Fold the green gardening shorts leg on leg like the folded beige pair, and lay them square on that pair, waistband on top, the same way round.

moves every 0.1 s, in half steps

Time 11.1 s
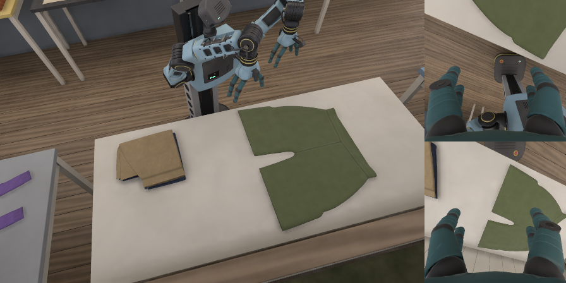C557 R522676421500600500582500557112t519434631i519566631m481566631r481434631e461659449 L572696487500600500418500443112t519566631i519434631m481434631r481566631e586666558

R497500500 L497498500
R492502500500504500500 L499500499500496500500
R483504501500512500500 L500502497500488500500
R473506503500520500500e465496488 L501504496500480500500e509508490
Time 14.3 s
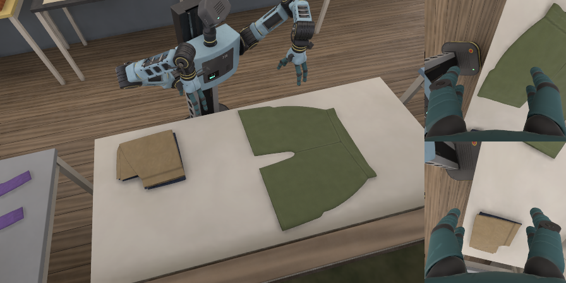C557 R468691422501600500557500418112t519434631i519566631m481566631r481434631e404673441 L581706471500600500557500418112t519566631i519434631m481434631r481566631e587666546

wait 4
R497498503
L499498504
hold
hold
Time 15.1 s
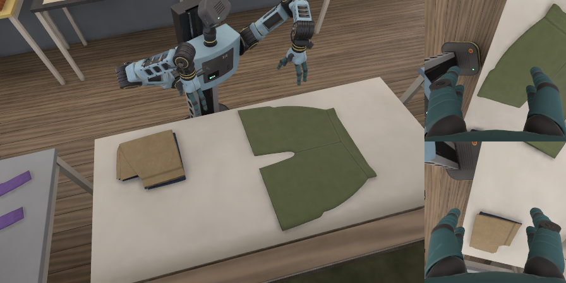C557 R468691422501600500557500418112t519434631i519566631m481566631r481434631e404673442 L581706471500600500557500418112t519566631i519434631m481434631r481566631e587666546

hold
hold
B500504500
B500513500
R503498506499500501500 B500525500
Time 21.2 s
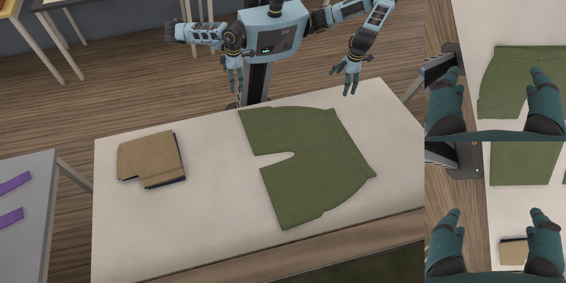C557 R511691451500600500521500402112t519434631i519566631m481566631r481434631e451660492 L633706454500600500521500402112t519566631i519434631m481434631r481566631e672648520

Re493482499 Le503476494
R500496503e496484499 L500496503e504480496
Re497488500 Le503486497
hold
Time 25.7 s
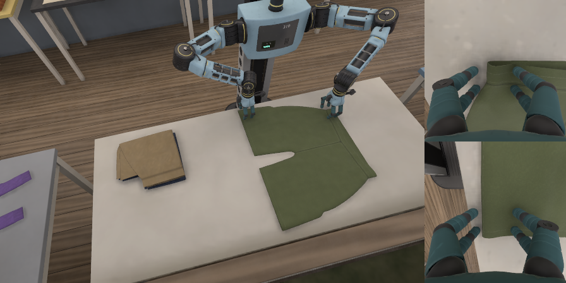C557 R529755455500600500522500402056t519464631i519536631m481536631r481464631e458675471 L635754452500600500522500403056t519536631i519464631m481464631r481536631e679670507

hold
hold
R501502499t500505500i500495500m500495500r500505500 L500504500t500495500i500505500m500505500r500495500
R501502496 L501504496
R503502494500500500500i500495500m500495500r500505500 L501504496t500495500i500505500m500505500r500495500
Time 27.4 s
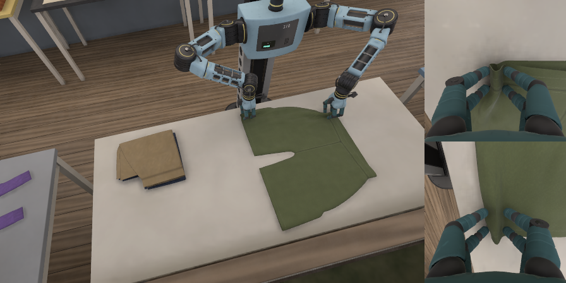C557 R530755451500600500522500402023t519482631i519520631m481521630r481481631e460675469 L636755447500600500522500402020t519520631i519484631m481482631r481520631e678671504

R503502494t500504501i500496501m500497501r500505500 L501504496t500496500i500505500r500495500
R500502494t500504500i500496500m500497500r500505500 L501504496t500496500i500504500m500505500r500495500
R500502494t500505500i500496500m500497500r500504500 L501506496t500496500i500504500m500505500r500495500
Rt500506500i500496500m500496501r500505500 Lt500496500i500505500m500505500r500495500
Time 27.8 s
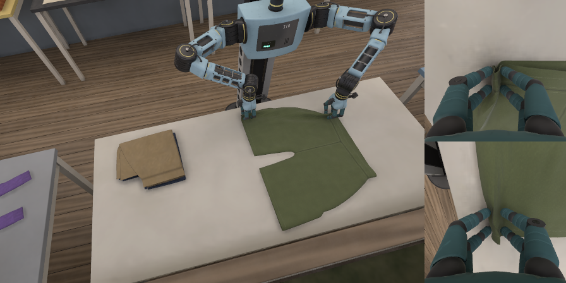C557 R530755450500600500522500402014t519486631i519516631m481516630r481486631e460675469 L636755446500600500522500402011t519516631i519488631m481487631r481515631e678671504

Ri500496501r500505500 L500504500t500496501i500505500m500506500r500495500
Rt500506500i500496501m500497501r500505500 Li500505500m500506499r500495500
Rt500506499i500495500m500495500r500505500 Lt500496500i500505500m500507499r500495500
R499504501t500507499i500494500m500495500r500506500 L500506503t500500499i500506500m500507499r500494500
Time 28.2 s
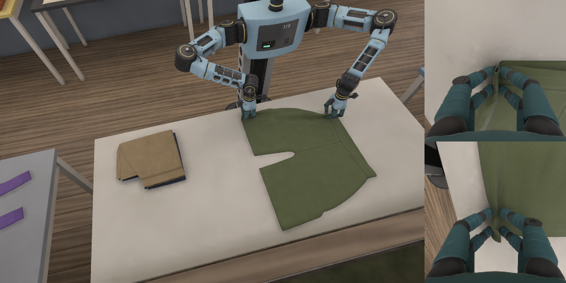C557 R531754449500600500522500403007t519491632i519514632m481514631r481490631e460675469 L636754446500600500522500402005t519513632i519491632m481491632r481512632e677671504

Rt500507499i500498499m500494500r500506500 Li500507499m500507499
Rt500502499m500494499r500506499 Li500508499m500508499r500498499
Rm500498499r500508499 Lt500489496i500517491m500518491r500482492
Rt500508496i500489496m500489495r500510495 Lt500478490i500530479m500531479r500468480
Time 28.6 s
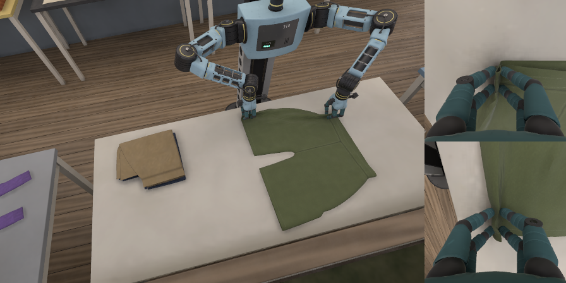C557 R531754449500600500522499403007t519492632i519515632m481513632r481493633e460675469 L636754446500600500522500403003t519515631i519495632m481493633r481512632e678671504

Rt500519491i500473487m500473486r500526485 Lt500470483i500539466m500540466r500458468
Rt500528483i500461474m500461473r500537470
Rt500529481i500458470m500458469r500539467 Li500538467m500539467r500459469
Rt500528481
hold
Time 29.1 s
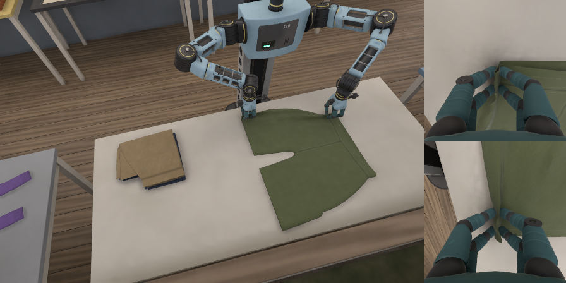C557 R531754449501600500522500403002t518495631i519513631m481512631r481496631e460675469 L636754446500600500522500403001t519513630i519496632m481494632r481511631e677671504

R500492500 L501496501
R501472496 L501484499
R502456489 L503474494
R502446486 L502466491
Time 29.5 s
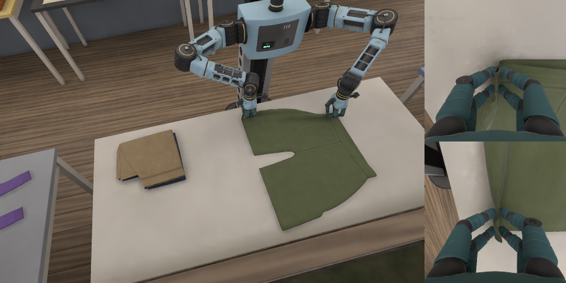C557 R531749447500600500522500402002t518495631i519513631m481512631r481495631e460674469 L636752445500600500522500402001t519513630i519495632m481494632r481511631e677670504

R503442481 L504464490
R505440477 L504464487
R507440471 L505464483
R510438466e514472494 L505464480
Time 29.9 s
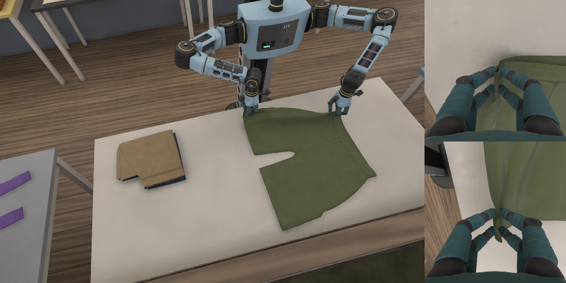C557 R532739443500600500522500402002t518495631i519513631m481512631r481495631e461671469 L637745442500600500522500402001t519513630i519495632m481494632r481511631e677668504

R509438460 L506462478
R509438457 L506462476
R509436457 L507462474
R511436456 L507462474
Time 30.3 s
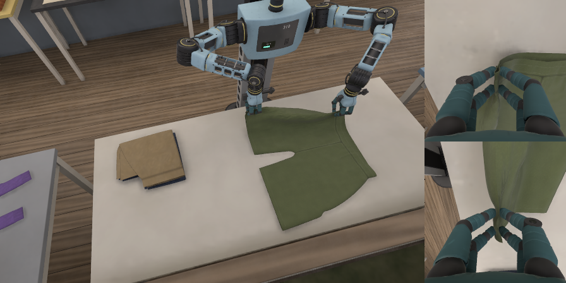C557 R534727435500600500522500402002t518495631i519513631m481512631r481495631e464666468 L638739437500600501522501402001t519513630i519495632m481494632r481511631e675667502

R512438454 L507462474
R512440451 L506464473
R512442448 L507466471
R512444448e536476484 L507468469
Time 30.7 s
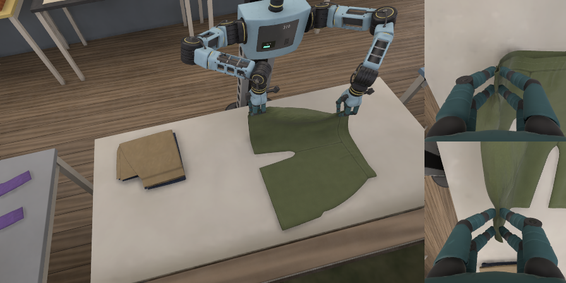C557 R536717426500600501522501402002t518495631i519513631m481512631r481495631e469663465 L639732432500600501522501402001t519513630i519495632m481494632r481511631e673665500

R513446447e539476484 L507468469
R513446447e542476484 L507468469
R513448444 L508470470
R513452444 L508472467
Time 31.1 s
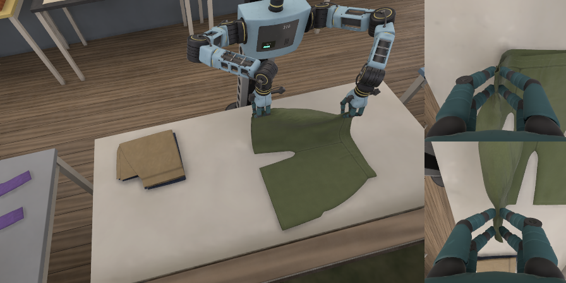C557 R538707415500600501522501402002t518495631i519513631m481512631r481495631e476659462 L641727426500600501522501403001t519513630i519495632m481494632r481511631e670664497

R513458444 L508474467
R513462444 L508476467
R513466444 L508478467
R512468446 L508480470
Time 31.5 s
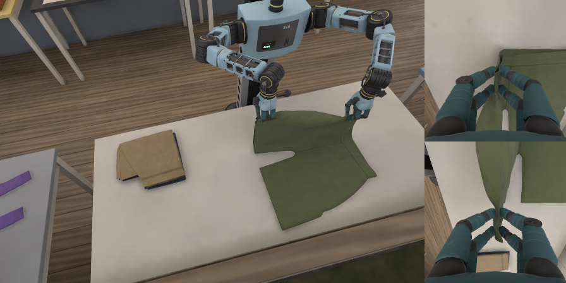C557 R541701405500600501522501402002t518495631i519513631m481512631r481495631e485657458 L642723419500600501522501402001t519513630i519495632m481494632r481511631e665664493

R512472448 L508484470
R510476453 L507486471
R509480457 L507488474
R508484461 L505490477
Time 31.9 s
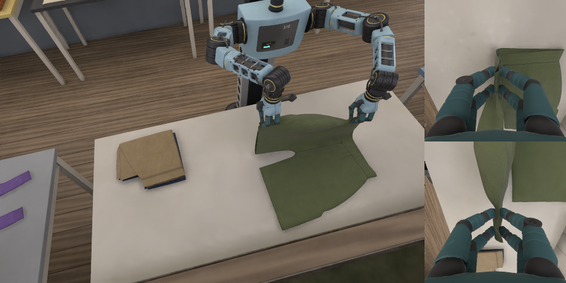C557 R543697396501600501522501402002t518495631i519513631m481512631r481495631e495657456 L644720414500600501522501402001t519513630i519495632m481494632r481511631e660664489

R506490473 L504492487
L501496496
hold
hold
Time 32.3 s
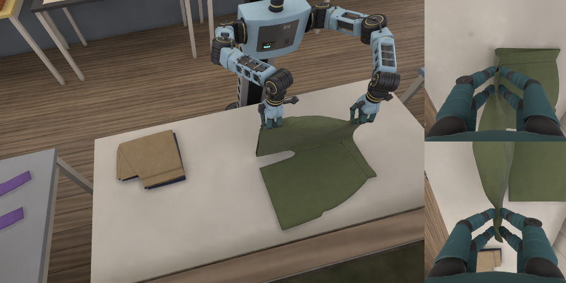C557 R543696393500600500522500402002t518495631i519513631m481512631r481495631e500657455 L644720412500600501522501402001t519513630i519495632m481494632r481511631e658665488

hold
hold
R500498503
hold
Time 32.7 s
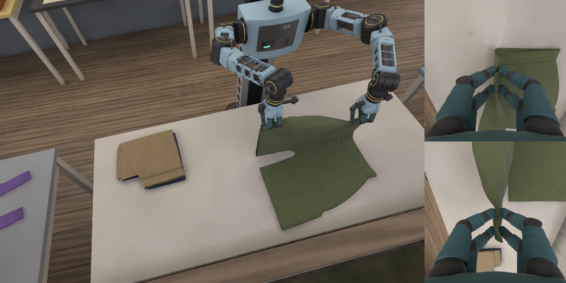C557 R543696393500600500522500402002t518495631i519513631m481512631r481495631e500657455 L644720412500600500522500403001t519513630i519495632m481494632r481511631e658665488

hold
hold
L500498503
hold
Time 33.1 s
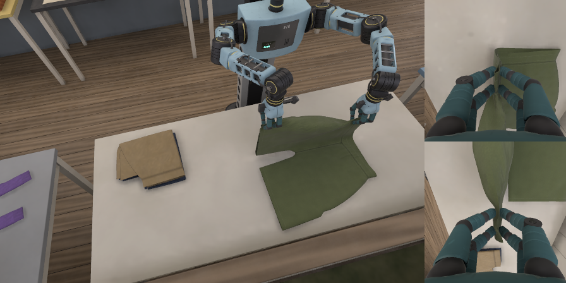C557 R543696393500600500522500402002t518495631i519513631m481512631r481495631e500657455 L644720412500600500522500403001t519513630i519495632m481494632r481511631e658665488

hold
hold
hold
hold
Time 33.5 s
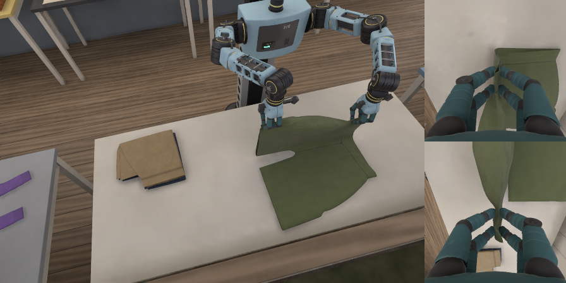C557 R543696393500600500522500402002t518495631i519513631m481512631r481495631e500657455 L644720412500600500522500403001t519513630i519495632m481494632r481511631e658665488

hold
hold
hold
hold
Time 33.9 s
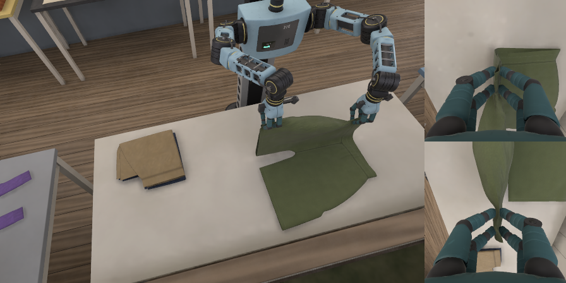C557 R543696393500600500522500402002t518495631i519513631m481512631r481495631e500657455 L644720412500600500522500403001t519513630i519495632m481494632r481511631e658665488

R497498506
R496498507 L499498504 B501499501
R496498510 L499498507 B503498502
R496500510500502500500 L498498509500502500500 B503498503
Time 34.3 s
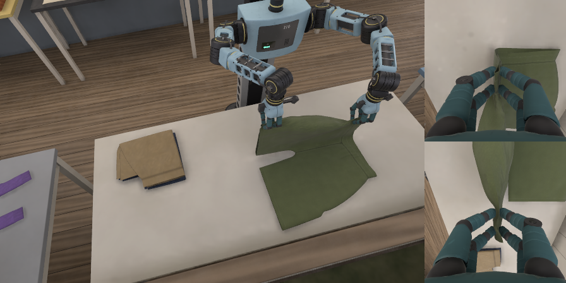C557 R543696393500600500523500403002t518495631i519513631m481512631r481495631e500657454 L644720412500600500523500403001t519513630i519495632m481494632r481511631e658665487

R495500512 L496500507 B504498503
R494498516 L496500510 B505497503
R494496519500502500500e487492505 L496498510499502499500 B505497504
R491500519 L495498512 B505496505
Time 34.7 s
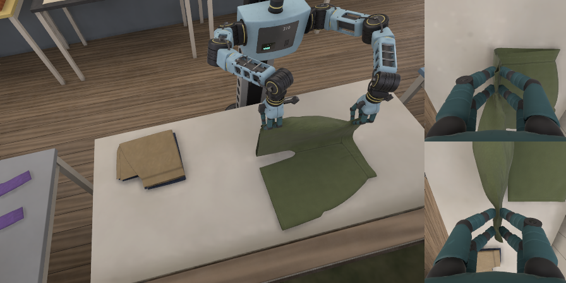C557 R543696392500600500522500403002t518495631i519513631m481512631r481495631e497656452 L644720412500600500522500403001t519513630i519495632m481494632r481511631e660664487

R491498522500504500500 L495498514500504500500 B506496505
R490498523 L494498516 B508496505
R490498523500504500500 L494498513500504500500 B508495506
R490500526 L494500513 B508494507
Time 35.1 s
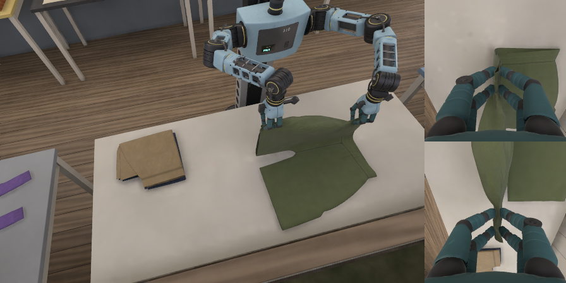C557 R543696392500600500522500402002t518495631i519513631m481512631r481495631e493655449 L644720412500600500522500403001t519513630i519495632m481494632r481511631e661664487

R489498530500504500500 L492498517500504500500 B509494507
R487498532500504500500 L490498520500504500500 B510495507
R487498532500504500500 L491498519500504500500 B510494508
R489498533501504501500 L494500519500504500500e505492510 B511493508
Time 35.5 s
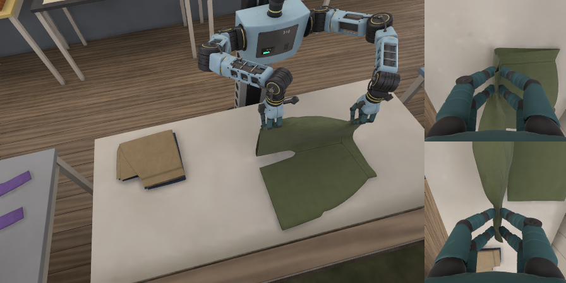C557 R543696392500600499522499403002t518495631i519513631m481512631r481495631e488655444 L644720412500600500522500403001t519513630i519495632m481494632r481511631e663663486

R486498536501504501500 L491498522500504500500 B512493509
R486498536501504499500e474496511 L488498522500504500500 B512493509
R486498536501504499500e472494513 L490498520500504500500 B512493509
R485498540500506500500 L490498523500506500500 B512492510
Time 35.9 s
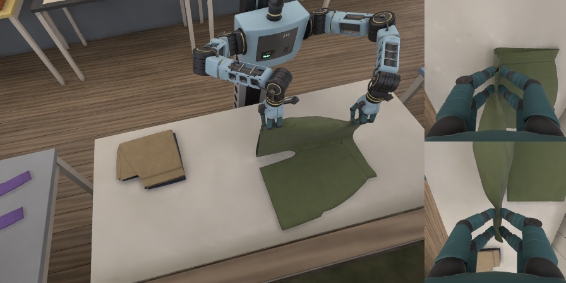C557 R543696392500600500522500403002t518495631i519513631m481512631r481495631e483654438 L644720411500600500523500403001t519513630i519495632m481494632r481511631e664661486

R485498540 L490498523 B513492510
R485498540500506500500 L488500525500506500500 B513492510
R485498540 L490500523 B514492510
R485498543501506501500 L488500525500506500500 B514491511
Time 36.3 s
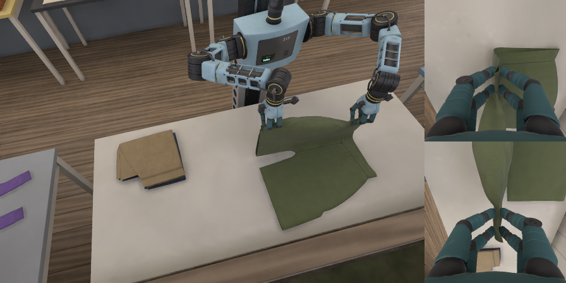C557 R543696392500600499523499403002t518495631i519513631m481512631r481495631e479655432 L644720411500600500523500403001t519513630i519495632m481494632r481511631e666661485

R484498545501506501500 L488498525500506500500 B514491511
R482500543 L488498525500506500500 B514492511
R481498545501506499500 L487498526500506500500 B515492511
R484498545501506499500 L489498527500506500500 B515491511
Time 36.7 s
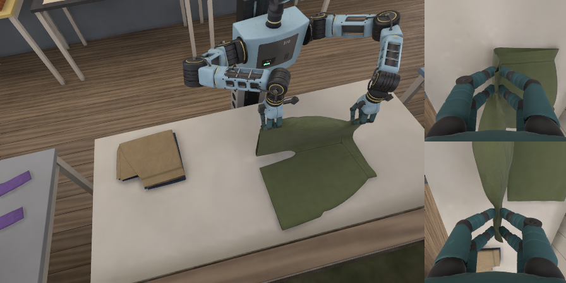C557 R543696392500600500522499403002t518495631i519513631m481512631r481495631e475655424 L644720411500600499522499403001t519513630i519495632m481494632r481511631e668660485

R484498545500506500500 L488500525 B514491511
R484498545501506501500e477496514 L487498526501506499500 B514491512
R484498548501506501500 L487498526500506500500 B515491512
R485498546500506500500 L489498527501506501500 B515491511
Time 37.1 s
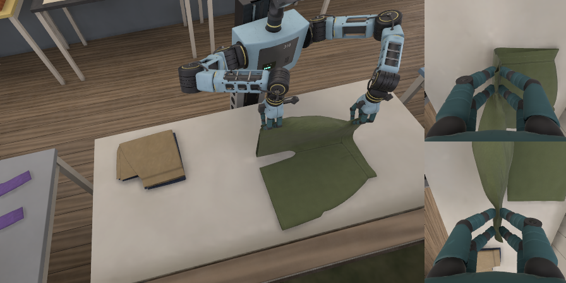C557 R543696392500600500522500403002t518495631i519513631m481512631r481495631e472655417 L644720412500600499522499403001t519513630i519495632m481494632r481511631e669660484

R482500543500506500500 L488500525501506501500 B515491511
R482498543 L488500525 B514491511
R482498543501506501500 L488498525500506500500 B514491511
R484498545 L487498526500506500500 B514491511
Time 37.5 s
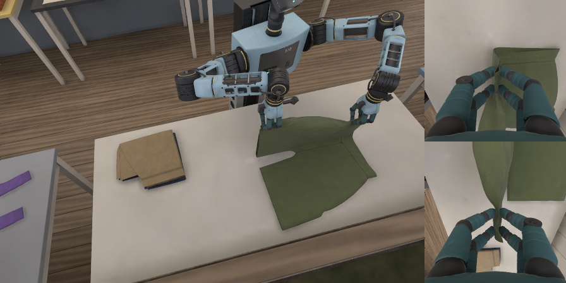C557 R543696392500600499522499402002t518495631i519513631m481512631r481495631e470656409 L644720411500600500522500403001t519513630i519495632m481494632r481511631e670660484

R485498543501506501500 L488498525500506500500 B514492511
R486498542501506499500 L490500523500506500500 B514492510
R485498540501506499500 L490498523 B514492510
R485498540 L490498523500504500500 B513492510
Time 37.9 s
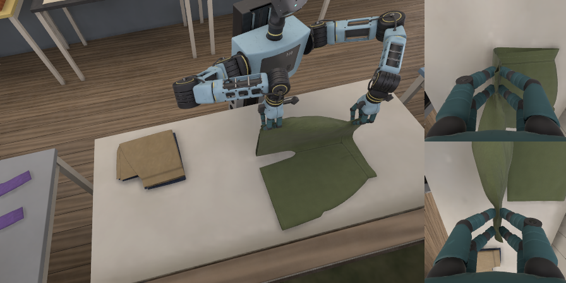C557 R543696392501600500522500402002t518495631i519513631m481512631r481495631e469657401 L644720411500600500523500403001t519513630i519495632m481494632r481511631e671660483

R483500539501504501500 L488498522501506499500 B512492510
R486498539501504501500 L490500523 B512493509
R486498536500506500500e486496512 L490500523500506500500 B512493509
R488498535 L492500520 B511493509
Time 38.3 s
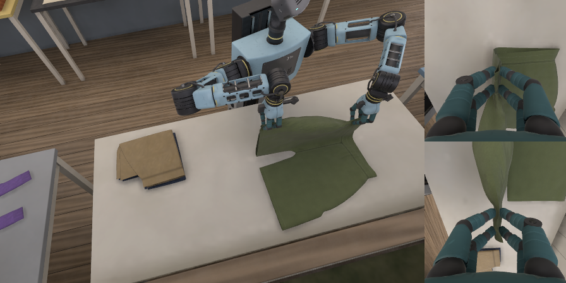C557 R543696392500600500522500402002t518495631i519513631m481512631r481495631e468657394 L644720411500600500522500402001t519513630i519495632m481494632r481511631e672660483

R488500535500504500500 L491498519500504500500 B511493509
R486498533501504501500 L491498519500504500500 B511494508
R489498530501504501500 L490498518 B510494507
R490498529500504500500 L492500517500504500500 B509494507
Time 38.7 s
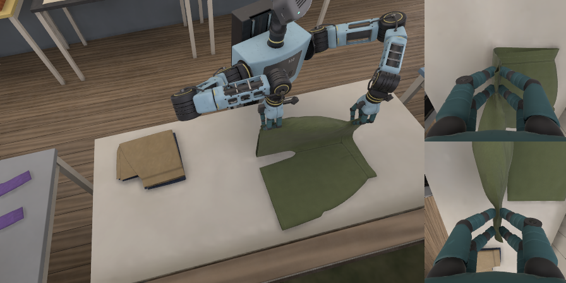C557 R543696392500600500522500402002t518495631i519513631m481512631r481495631e468657388 L644720411500600500522500403001t519513630i519495632m481494632r481511631e672660483

R489500527500504500500 L492498517 B508495507
R489500527 L494498516500504500500 B508495506
R491498524 L494498513 B507496505
R492498520500502500500 L495500512e499494504 B506496505
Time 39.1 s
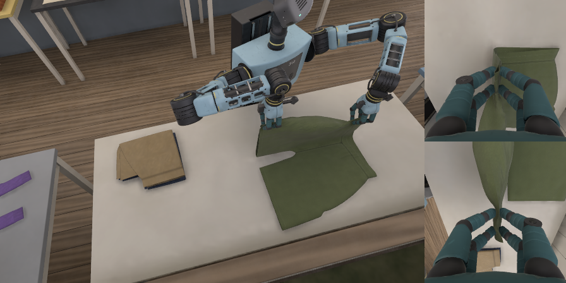C557 R543696392500600500523500403002t518495631i519513631m481512631r481495631e469657383 L644720411500600500522500403001t519513630i519495632m481494632r481511631e672660483

R494498519 L495500512500502500500 B506496505
R492498517500504500500 L495500512 B506497504
R492498515 L495498509501502499500 B505498503
R495500514 L498498509500502500500 B503498503
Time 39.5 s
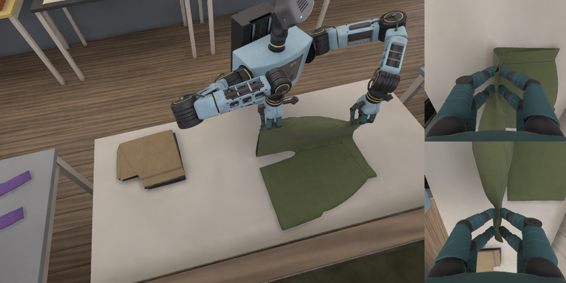C557 R543696392500600500522500402002t518495631i519513631m481512631r481495631e469657380 L644720411500600500522500403001t519513630i519495632m481494632r481511631e672660482

R496500513 L498498509500502500500 B503498502
R496498510 B502498502
R497498506
L497500503 B501499501
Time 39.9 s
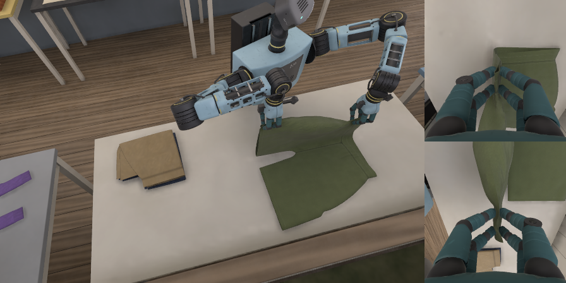C557 R543696392500600500522500403002t518495631i519513631m481512631r481495631e470657379 L643720412500600500522500403001t519513630i519495632m481494632r481511631e672660483

L499500504
hold
hold
R497498503
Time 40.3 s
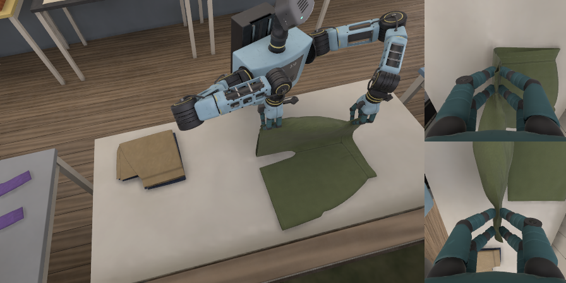C557 R543696392500600500522500403002t518495631i519513631m481512631r481495631e470657378 L644720412499600500522500403001t519513630i519495632m481494632r481511631e672660482

hold
hold
hold
hold
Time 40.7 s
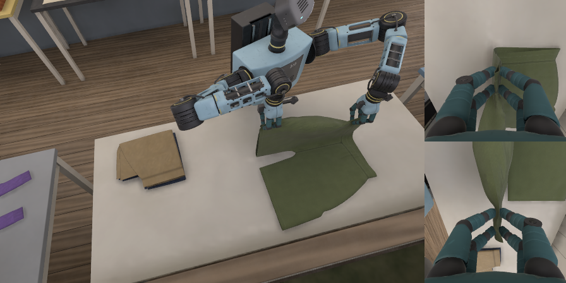C557 R543696392500600500522500403002t518495631i519513631m481512631r481495631e469657378 L644720412499600500522500403001t519513630i519495632m481494632r481511631e672660482

hold
hold
hold
R502498491 L503498497
R508496480501500501500 L504496490503500500500
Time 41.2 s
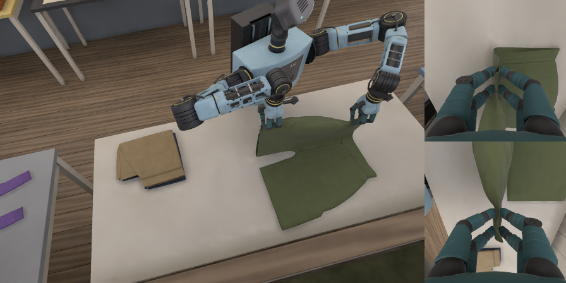C557 R543696391500600500522500403002t518495631i519513631m481512631r481495631e470657378 L644720411499600500522500403001t519513630i519495632m481494632r481511631e672660482

R510492468 L506494481
R509492460503500500500 L506494476504500501500
R509494454503500500500 L506496473504500501500
R510498450 L507498471506502500500
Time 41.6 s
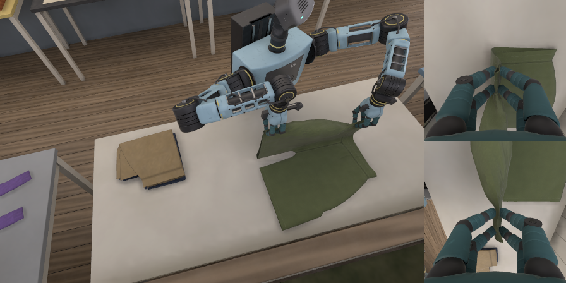C557 R545695384500600502522502403002t518495631i519513631m481512631r481495631e471658377 L645719407499600503522504403001t519512630i519495632m481494632r481511631e671659478

R512502446501500501500 L508500470506502500500
R513506444501500501500 L508502467506500500500
R513510441501500501500 L508506464504500501500
R514514440503500500500 L508508464504500501500
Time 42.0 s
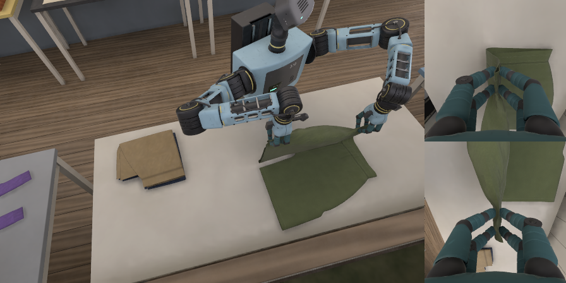C557 R548696373499600504522504403002t518495631i519513631m481512631r481495631e474659375 L646720400498600507522508403001t519512630i519495632m481494632r481511631e669659471

R513518439503500500500e517500491 L510510463504500501500
R514522437503500500500 L510514463506500500500
R514526437503500500500 L510516463506500500500
R515530436501500501500 L508518464507500501500
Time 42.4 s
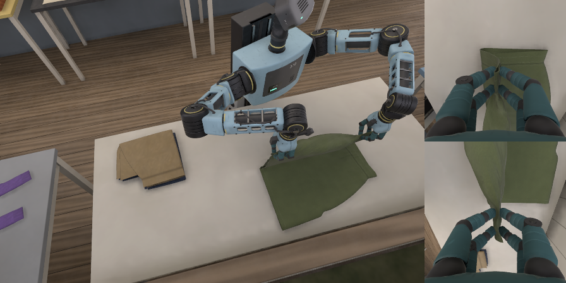C557 R550700362499600507522507403002t518495631i519513631m481512631r481495631e477659373 L648722393497599512522512403001t519512630i519495632m481494632r481511631e666661463

R514534437501500501500 L508518464507500501500
R513536439503502500500 L508520464507500501500
R513540441503500500500 L508522464507500501500
R513540444503500500500 L508522467506500500500
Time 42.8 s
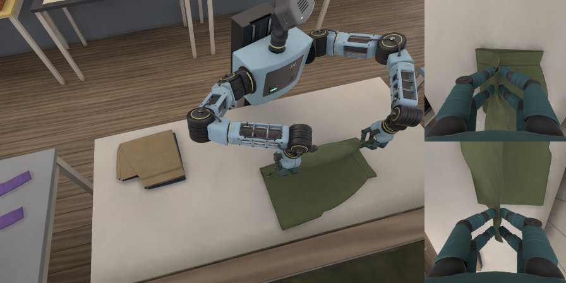C557 R553707350498599510522510403002t518495631i519513631m481512631r481495631e481661370 L650726386496598517522518404001t519512630i519495632m481494632r481511631e662663454

R513542444501500501500 L508524467506500500500
R514544445503500500500 L508524470507500501500
R513546447503500500500e536508484 L508524470
R513548447503500500500 L508524470506500503500
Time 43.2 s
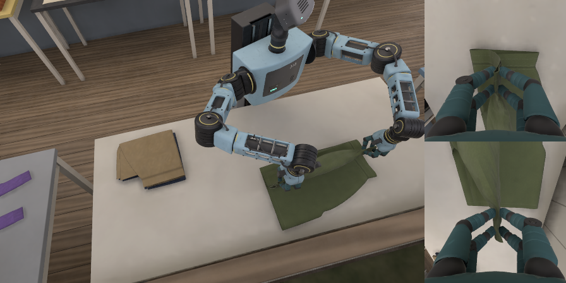C557 R555716340497599513522513403002t518495631i519513631m481512631r481495631e487664367 L651731380495598521522522405001t519512630i519495632m481494632r481511631e657668446

R513548450501500501500 L507526471504500501500
R510550453 L506528473
R509552457 L506530476501502499500
R508554461 L506528478
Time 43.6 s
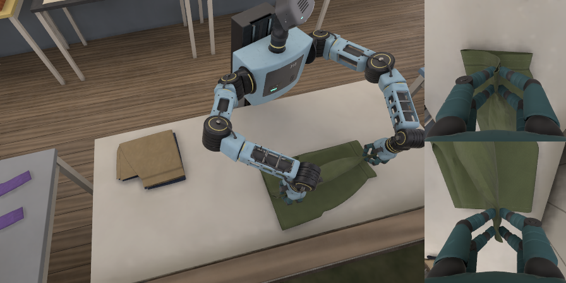C557 R557725331497599514522514404002t518495631i519513631m481512631r481495631e493666364 L652736375494597524521525405001t519512630i519495632m481494632r481511631e651673439

R510554466 L506530481
R508554467 L505530483
R507554471 L505530486
R507554474 L504530487
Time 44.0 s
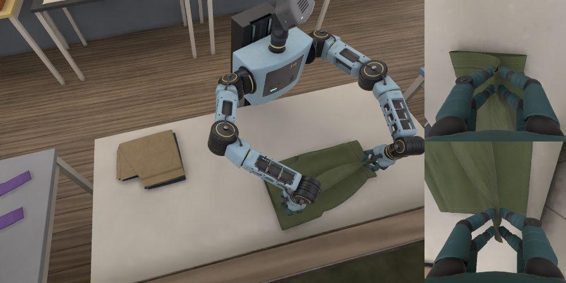C557 R558735325497599514522514404002t518495631i519513631m481512631r481495631e498671363 L653742371495597524521524405001t519512630i519495632m481494632r481511631e646678434

R506552478e531518493 L504528490
R505550483 L502528491
R504546487 L503528494
R502544491 L501526499
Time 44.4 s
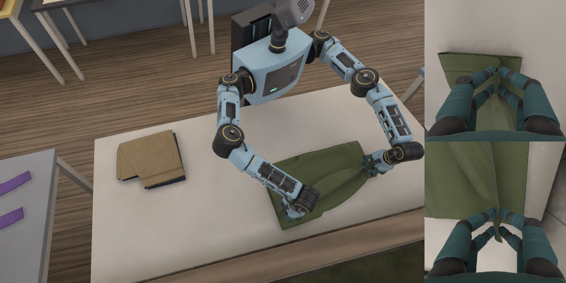C557 R559744322497599514522514403002t518495631i519513631m481512631r481495631e502674362 L654747369494597524521524405001t519512630i519495632m481494632r481511631e639684430

R503542494 L501522501
R501536499 L499518504
R501522501 L500512506
L499506507
